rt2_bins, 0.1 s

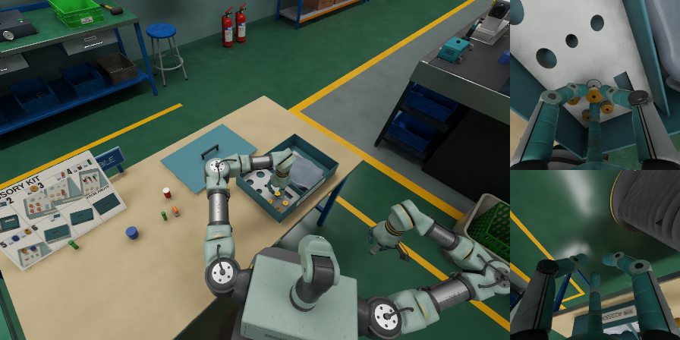R 330 -282 149, 0 0 -100, 1 100 0, 27, tips 0 -21 146, 19 11 147, -19 11 147. L 541 117 57, 0 0 -100, 84 -54 0, 21, tips 0 17 146, 17 -10 146, -17 -10 146. Base. Camera -182 113 1062, 63 11 -77, 23 -97 5

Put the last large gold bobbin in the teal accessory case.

0 128 128 128 128 128 128 207 128 128 128 128 128 128 128 128 128 128 128 127 128 128 128 243 128 128 128 128 128 128 128 128 128 128 128 128
